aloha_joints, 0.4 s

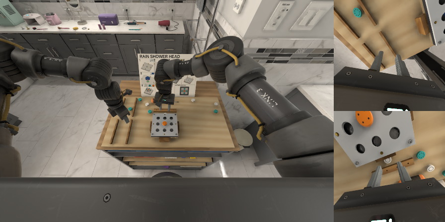R joints 95 -10 -125 68 -57 20 0, 551 15 78, -4 2 -100, 15 99 1, 42. L joints 100 34 -113 121 -70 -1 129, 442 231 134, 0 -1 -100, -72 -70 1, 35. Torso joints 826. Base. Head 0 54. Camera 123 1 652, 58 0 -81, 0 -100 0
[1.749, 0.589, -1.980, 2.108, -1.226, -0.024, 2.257, 0.31, 1.660, -0.167, -2.174, 1.180, -1.003, 0.352, -0.007, 0.38, 0.826, 0.000, 0.000, 0.000, 0.001, 0.949]

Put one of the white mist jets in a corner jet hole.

[1.748, 0.585, -1.981, 2.108, -1.227, -0.026, 2.261, 0.31, 1.638, -0.164, -2.160, 1.236, -1.019, 0.255, -0.106, 0.38, 0.827, 0.000, 0.000, 0.000, 0.001, 0.949]
